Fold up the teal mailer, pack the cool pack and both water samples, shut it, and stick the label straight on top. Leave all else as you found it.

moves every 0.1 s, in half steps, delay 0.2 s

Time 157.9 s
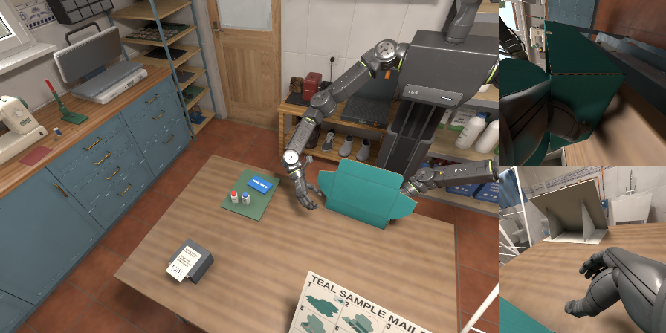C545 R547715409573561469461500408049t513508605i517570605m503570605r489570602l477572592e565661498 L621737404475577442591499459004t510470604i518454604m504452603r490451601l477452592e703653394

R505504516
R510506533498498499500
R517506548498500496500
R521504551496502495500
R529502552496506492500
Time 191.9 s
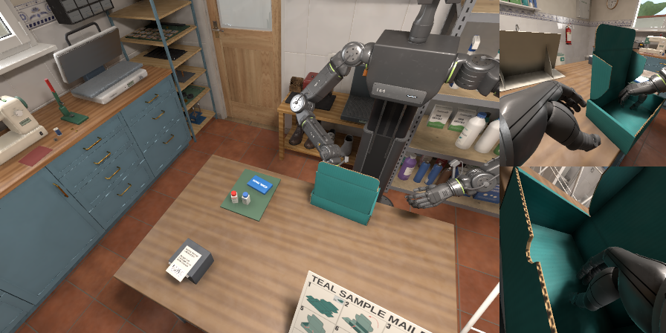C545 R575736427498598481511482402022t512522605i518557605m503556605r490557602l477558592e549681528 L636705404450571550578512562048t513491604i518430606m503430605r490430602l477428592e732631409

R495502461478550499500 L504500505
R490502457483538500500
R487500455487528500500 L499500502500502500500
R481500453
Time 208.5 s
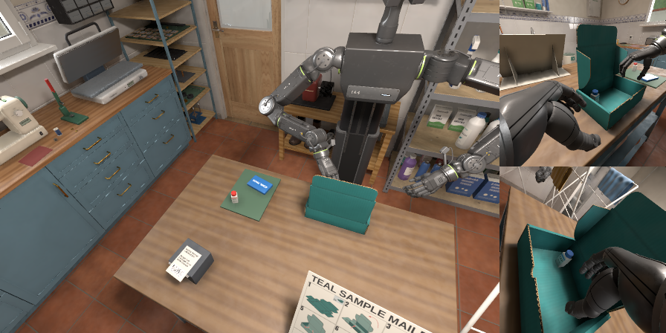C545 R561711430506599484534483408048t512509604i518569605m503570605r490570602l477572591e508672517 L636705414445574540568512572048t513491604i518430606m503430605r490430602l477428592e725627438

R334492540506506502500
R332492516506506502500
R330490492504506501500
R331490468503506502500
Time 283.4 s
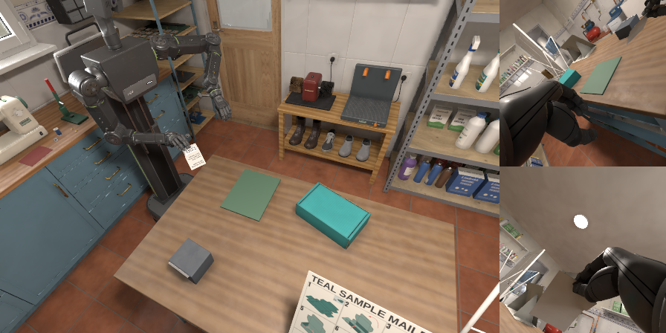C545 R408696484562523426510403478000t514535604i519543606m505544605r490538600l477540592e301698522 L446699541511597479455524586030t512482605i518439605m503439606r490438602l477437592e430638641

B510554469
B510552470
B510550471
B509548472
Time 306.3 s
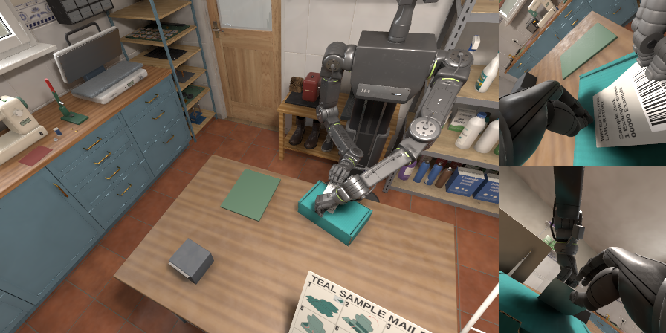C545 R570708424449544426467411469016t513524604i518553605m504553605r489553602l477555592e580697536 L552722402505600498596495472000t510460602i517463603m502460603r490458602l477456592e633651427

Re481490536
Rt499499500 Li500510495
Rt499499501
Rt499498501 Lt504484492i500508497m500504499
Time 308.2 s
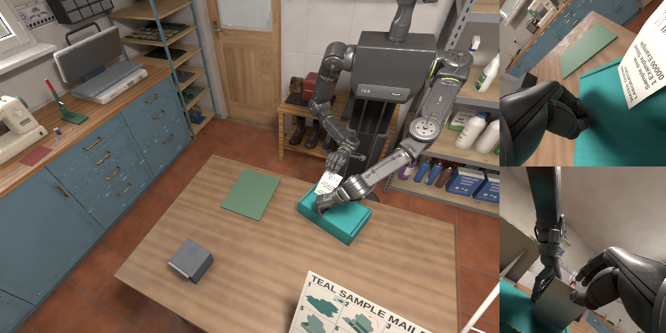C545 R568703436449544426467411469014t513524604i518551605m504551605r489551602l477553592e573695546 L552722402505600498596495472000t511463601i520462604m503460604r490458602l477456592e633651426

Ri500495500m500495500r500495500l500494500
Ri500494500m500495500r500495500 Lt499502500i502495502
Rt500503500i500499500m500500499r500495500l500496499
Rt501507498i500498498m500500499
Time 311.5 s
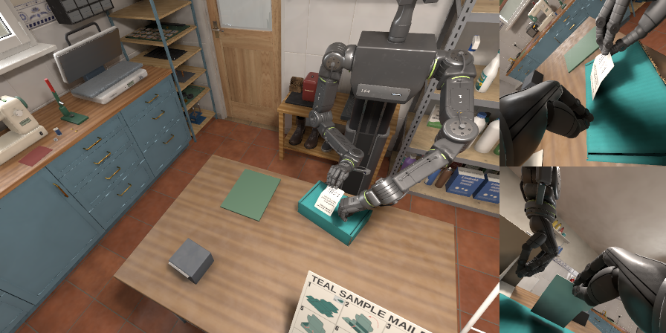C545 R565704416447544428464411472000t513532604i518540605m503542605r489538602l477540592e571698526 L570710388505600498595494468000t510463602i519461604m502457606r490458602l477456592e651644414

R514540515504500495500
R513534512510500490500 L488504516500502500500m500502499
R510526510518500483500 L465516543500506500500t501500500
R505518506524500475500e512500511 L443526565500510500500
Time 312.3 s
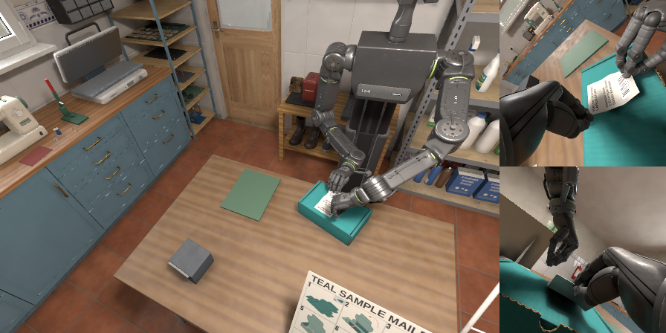C545 R568715419453558433453420463000t513532604i518540605m504541605r489538602l477540592e574698528 L564714395505600498593494464000t510464602i519461604m502458606r490458602l477456592e645646417

L488542519
Ri499494498r501497498e489500492 L497536508
hold
R500500500
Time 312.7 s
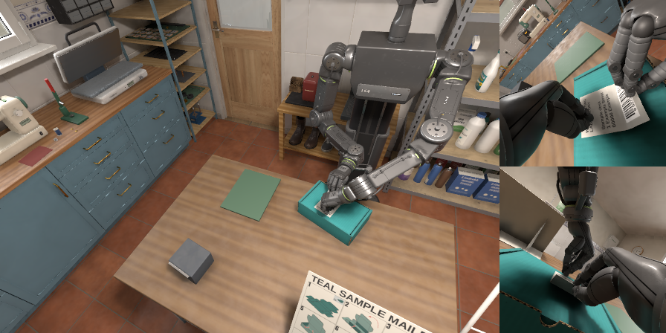C545 R568716419464574443442434452000t514531604i518540605m504541605r489539603l477540592e572698527 L558720402505600498592494461000t510464602i519461604m503458606r490458602l477456592e639650422

hold
Lt501499499
hold
hold
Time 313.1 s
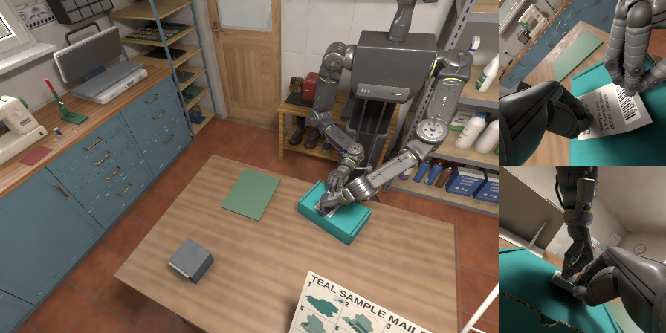C545 R568717419465575444441436451000t514531604i518539604m504541605r489539602l477540592e571698526 L557722402505600498592495461000t510465602i519461604m503460604r490458602l477456592e637651423

L514510511i501497501
L523510522
L533510533t501499500m499499501
L536510535e553496473
L530508530
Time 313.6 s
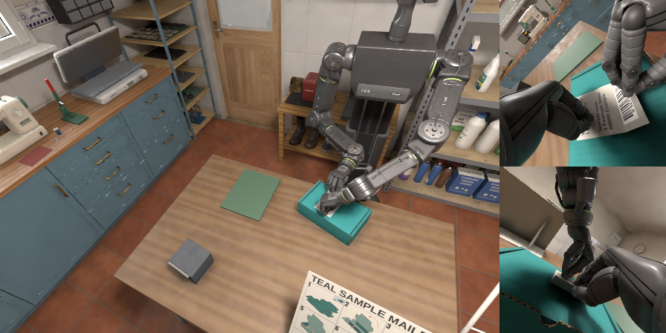C545 R568716419465575444441436451000t514531604i518539604m504541605r489539603l477540592e570698526 L558722403505600497592495462000t510465602i519461604m503460604r490458602l477456592e639651422

Lm500499501
L513510512
Lt501500499
Rt501512496i499496498
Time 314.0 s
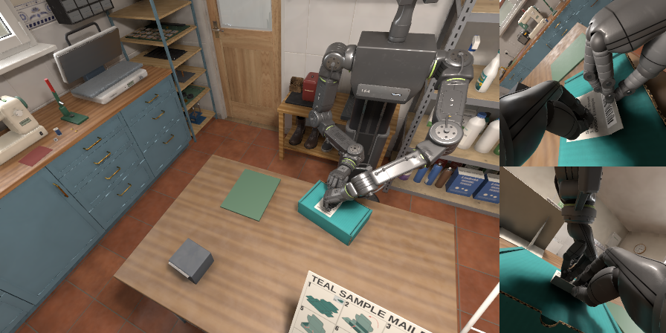C545 R568717419465575444441436451000t513530604i518539604m504541605r489539603l477540592e570698526 L562722407504600497592495462000t510465602i519462604m502459604r490458602l477456592e646650418

hold
Rt500509497i500497499m500498499r501498499
Rt500503499i500499500m500499500r500499500
Rt500499500i500501500m500501500r500501500l500501500
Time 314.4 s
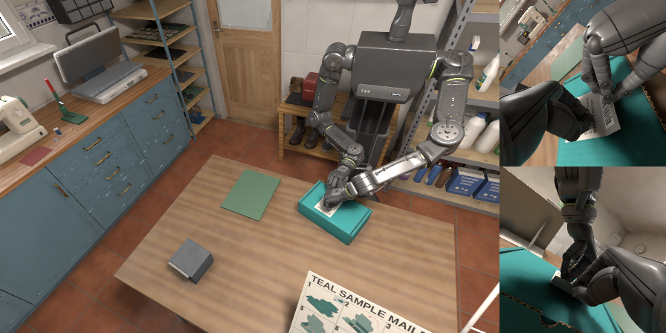C545 R568717419465575444441436451000t513530604i517538604m504541605r489540603l477540592e570698526 L562722407504600497592495462000t510465601i519462604m503459604r490458602l477456592e647650418

Ri500501501m500502500r500501500l500502500
Rt500498500i500502501m500503500r500503500l500503500
Rt500498500i500504501m500503500l500503500
Rt500495500i500508501m500507500r500506499l500507500 Lm500499501
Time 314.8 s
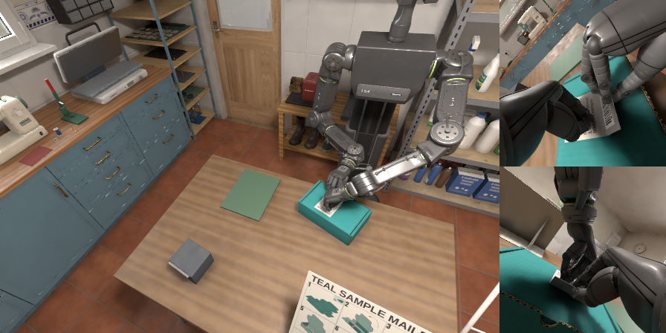C545 R568717419465575444441436451000t513528604i517539604m504541605r489541603l477541592e570698526 L562722408504600497592495462000t510466601i519462604m503460604r490458602l477456592e647650418

Rt500490499i500515500m500511500r500514499l499514500
Rt499490500i500511500m500510501r500514500
Rt499491500i500509500r501508500l500508500
Rl500504500
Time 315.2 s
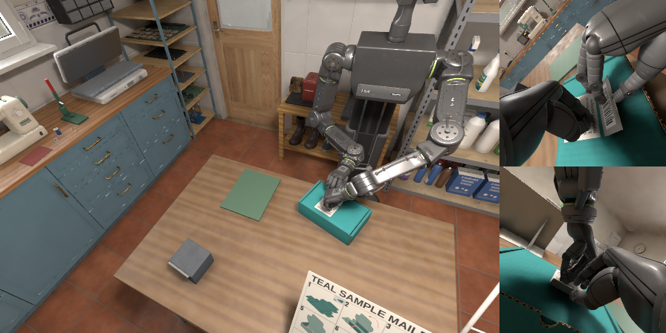C545 R568717419465575444441436451012t513523604i517547605m504549605r489548602l477549592e571698526 L562722408505600497592495462000t510466601i519462604m503460604r490458602l477456592e647650418

R507498508i500502500 Lt501499500
R512498511l500501500
R515498516t500499500
R515498516t500503500 Lm500499501
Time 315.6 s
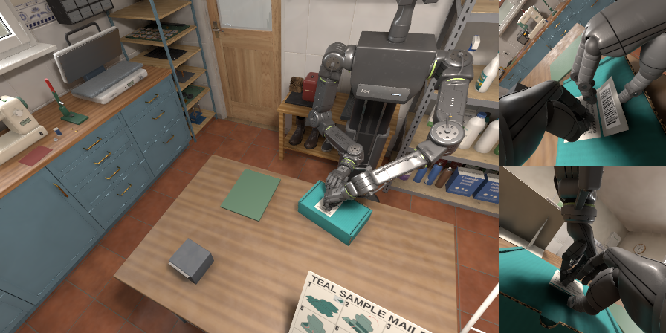C545 R568717419465575444441436451027t512515604i517556605m504555606r490556602l477558592e571698526 L562722408505600498592495462000t510466601i519462604m503460604r490458602l477456592e647650418

Rt500506500
R506500505t500507500 Li501497501
R503500502t500506500
hold
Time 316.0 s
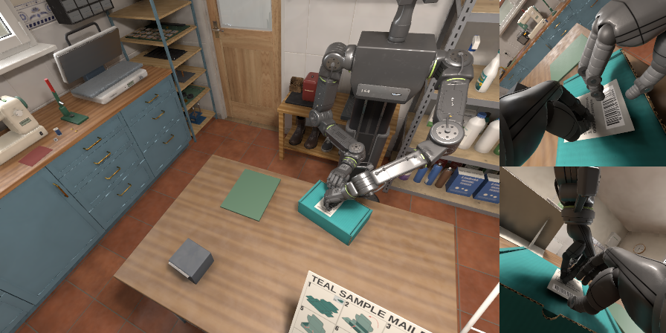C545 R570717421465575444441436451025t512517604i517556605m504555606r490556602l477558592e571698528 L562722408505600497592495462000t510466601i519462604m503460604r490458602l477456592e647650418

hold
hold
R510490520
R518478539
R516466565
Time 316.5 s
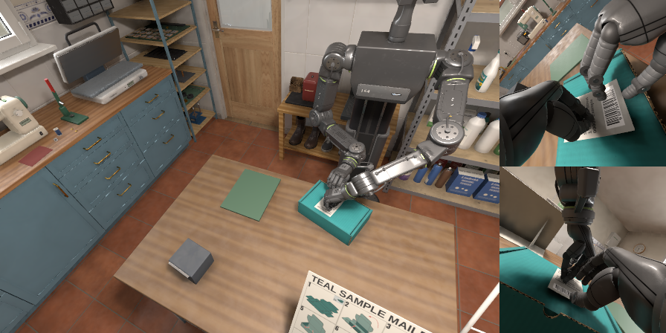C545 R570717421465575444441436451020t513523604i517556605m504555606r490556602l477558592e572698528 L562722408505600498592495462000t510466601i519462604m503460604r490458602l477456592e647650418

R505456584t500497500i500503500m500504500r500503500l500503500
R488452602t500492500i500508500m500509500r500509500l500508500
R474452614500500500500t500486500i500513500m500513500r500513500l500513500e475470609 L506508505m500500501
R460456620t500486500i500513500m500513500r500513500l500513500e473458625 L514508511
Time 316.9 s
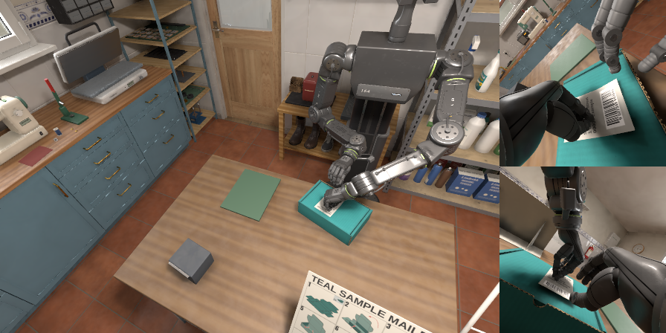C545 R572711431465575444441436451023t512522604i517557605m504557606r490557602l477559592e572697535 L562722408505600498592495462000t510466601i519462604m503460604r490458602l477456592e647650418

R448462626t500491500e462444629 L526506519
R441466628 L534506525
R442470624 L540506527
R457478590 L540506527
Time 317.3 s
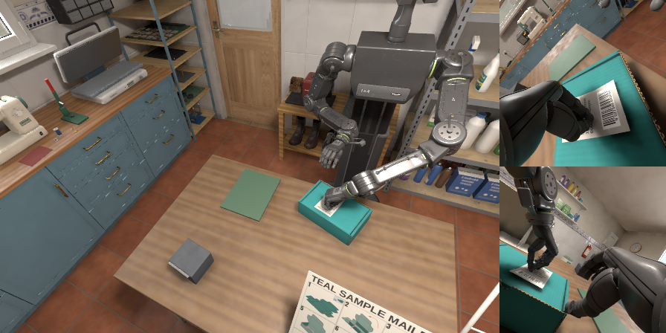C545 R566705449466576444440437451051t512508605i518571605m504571606r490572602l477574592e567692553 L564722409505600497592495462000t510466601i519461604m503460604r490458602l477456592e648650417

R475486554 L538506529i500498501
L540506530
L536506529
L523506530i500499500
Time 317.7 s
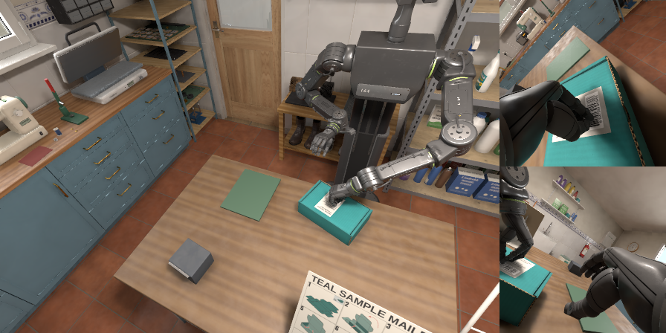C545 R560702463466575444441436451052t512507604i518572605m504572606r490572602l477574592e559681568 L569722413505600497592495462000t511466601i519460605m503460604r490458602l477456592e654649414

L506508529
L491506528t500498500i500503499m500502500r500503500l500501500
R502500501 L481506528i500499500m500499500r500500501l500500499
L477504530r500499500l500499500
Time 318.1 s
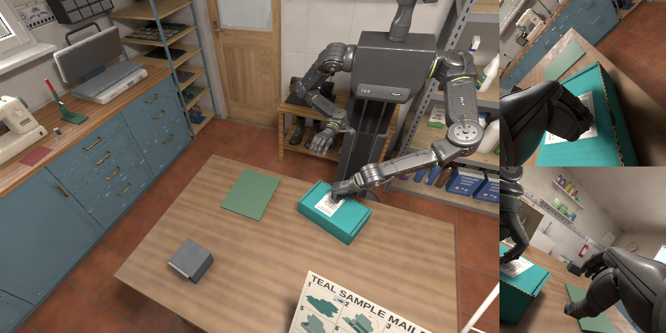C545 R560702463465575444441436451052t512507604i518572605m504572606r490572602l477574592e558681569 L572722417505600497592495462000t511466602i518461604m503461604r490458602l477456592e658648413

L475504526m500498501l500499500
L473504510t501498499i501498501
L469504492e465506513
L465504476e460508517
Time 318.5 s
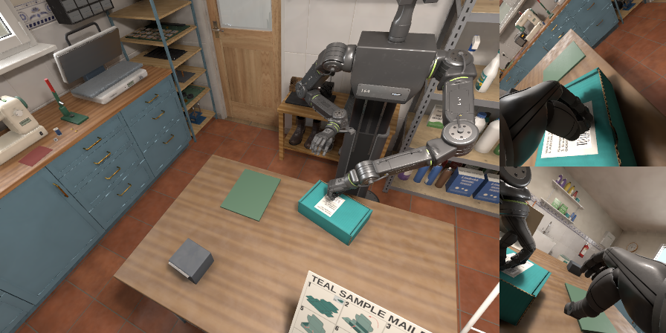C545 R560702463465575444441436451052t512507604i518572605m504572606r490572602l477574592e558681569 L568722421505600498592494462000t511466602i518461604m503461604r490458602l477456592e655648414

L465504466
L465504463
L465506461
L465506461
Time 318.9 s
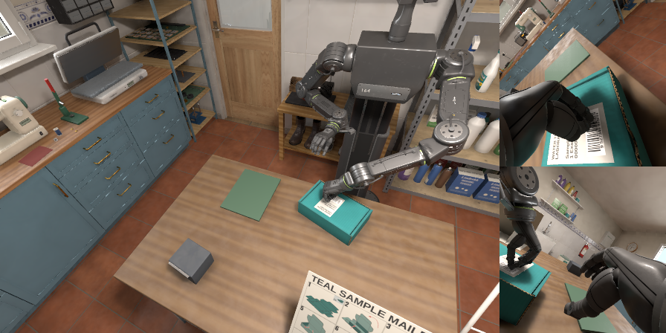C545 R560702464465575444441436451052t512507604i518572605m504572606r490572602l477574592e558681569 L563722418505600498592494461000t511466602i519462604m503461604r490458602l477456592e649649416

L466506459
L466506459
L466506462
L476508472
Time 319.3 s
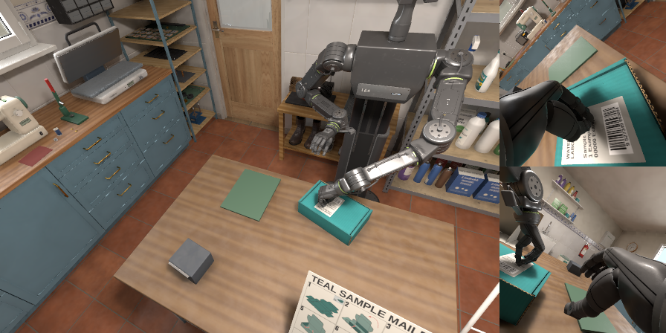C545 R560702464465575444441436451052t512507604i518572605m504572606r490572602l477574592e558681569 L557722412505600498592495461000t511466602i519462604m503461604r490458602l477456592e642651420

hold
L496508492
hold
hold
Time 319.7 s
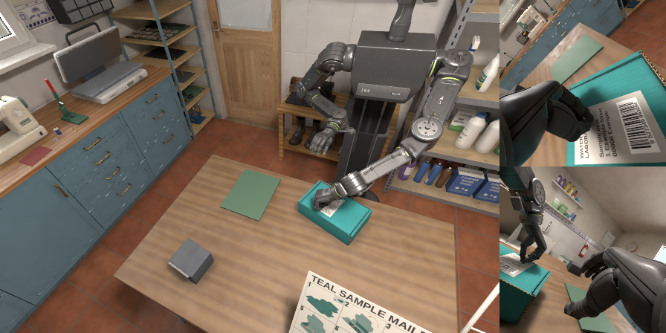C545 R560702464465575444441436451052t512507604i518572605m504572606r490572602l477574592e558681569 L553722408505600498592494461000t511467602i519462604m503461603r490458602l477456592e635651425

hold
Li501497501m499498501
hold
hold
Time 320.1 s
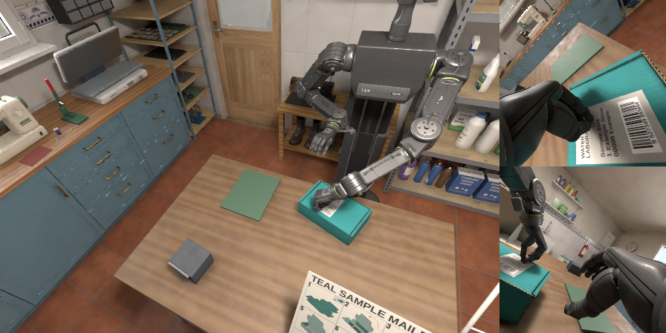C545 R560702464465575444441436451052t512507604i518572605m504572606r490572602l477574592e558681569 L553722408505600498592494461000t511467602i519462604m503461604r490458602l477456592e634651426

R500500497
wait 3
L507482498
L512458497t500499500i501497502
L526436492t500506501i501492503m499492502r499493501l498494502
L543428490500496503500t500521502i501481503m500479502r499484502l498486502
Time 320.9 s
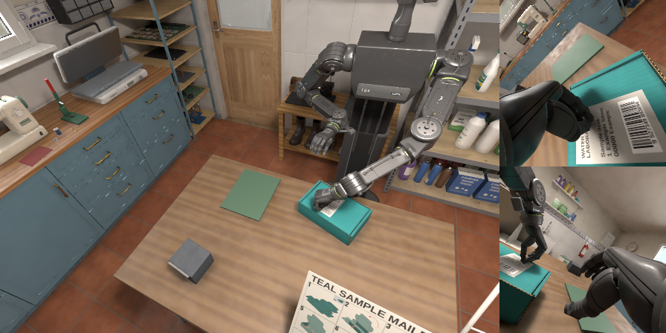C545 R560702463465575444441436451052t512507604i518572605m504572606r490572602l477574592e558681569 L553722408505600498592494461000t511466602i519461604m503460604r490458602l477456592e634651425

L570436483500492503500t500528501i500471501m499471501r500476500l499476501
L595448474500490503500t500523500i500477499m501478499l501479499
L614458466503488502500t501513500i499485498m501487499l501486498e625468451
L625464461503486502500t501504500i498493498r500492499l502493498
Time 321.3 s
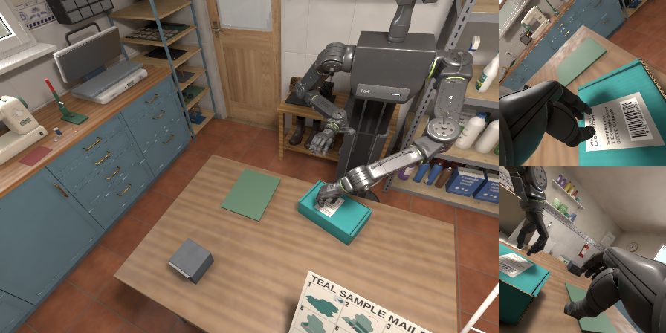C545 R559702463465575444441436451052t512507604i518572605m504572606r490572602l477574592e558681569 L558712406504600497593495463028t511483604i521442609m502441607r489443604l475442594e644646417

L631466459503484502500t501501501m501498500l501496499
L633468460503484502500i499499499r500496500
L634468458502484504500t500499501
L634468458502484504500t500499500i499500500e630476500
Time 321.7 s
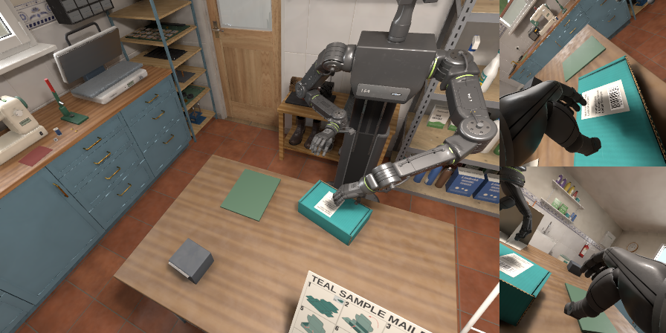C545 R559702463465575444441436451052t512507604i518572605m504572606r490572602l477574592e558680569 L575706400503600498595497470054t512495604i519428606m503428606r489429602l477427592e664641410

L633468457502484504500t501499500i499501500e622474507
L626470460502486501500
L593478473502488501500
L555486484
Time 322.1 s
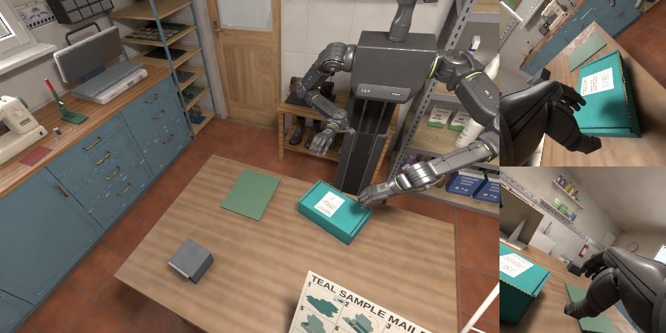C545 R560702463465575444441436451052t512507604i518572605m504572606r490572602l477574592e558681569 L595702393500600499598499478054t512494604i518427606m503428606r489427602l477426592e685638409

hold
hold
L502500501
hold
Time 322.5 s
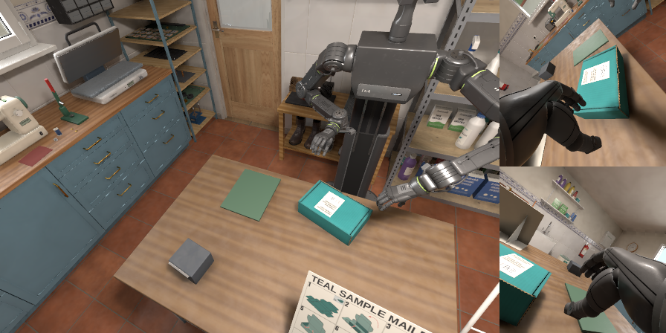C545 R560702463465575444441436451052t512507604i518572605m504572606r490572602l477574592e558681569 L607699389500600499599500483053t513494604i518428606m503428606r489427602l477426592e695636410

hold
hold
hold
hold
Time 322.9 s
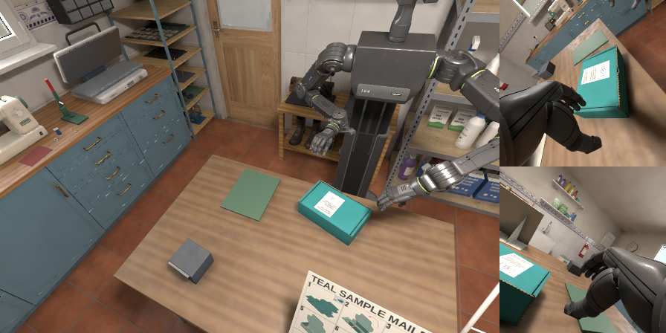C545 R560702463465575444441436451052t512507604i518572605m504572606r490572602l477574592e558681569 L607699389500600500599500483053t513494604i518428606m503428606r489427602l477426592e695636410

hold
hold
hold
hold
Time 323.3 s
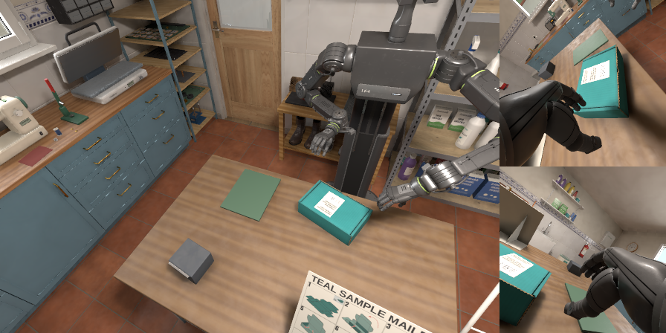C545 R560702463465575444441436451052t512507604i518572605m504572606r490572602l477574592e558681569 L607699389500600500599500483053t513494604i518428606m503428606r489427602l477426592e695636410

hold
hold
hold
hold
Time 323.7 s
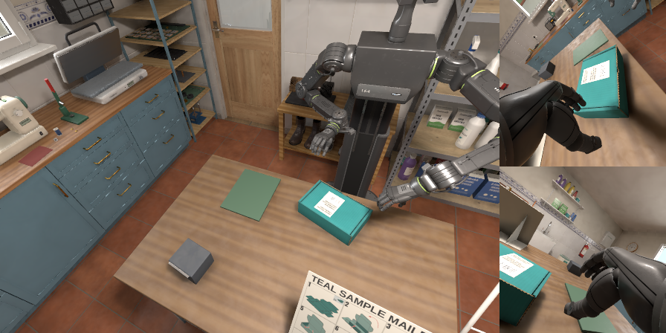C545 R560702463465575444441436451052t512507604i518572605m504572606r490572602l477574592e558681569 L607699389500600500599500483053t513494604i518428606m503428606r489427602l477426592e695636410

done
